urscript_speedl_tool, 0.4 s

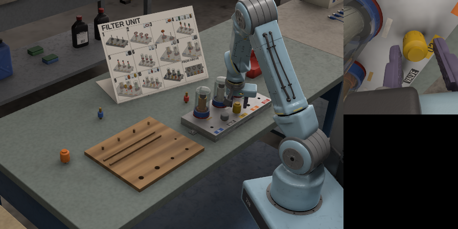R 256 1003 1622, 3 98 19, 99 0 -13, 39. Base. Camera 1918, 2 55 84, 100 -4 0

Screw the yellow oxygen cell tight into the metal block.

speedl(in_tool([-0.026, 0.013, -0.006, 0.35, 0.00, -1.76]), a=5)
rq_move(118)
set_base([0.000, 0.000, 0.000])
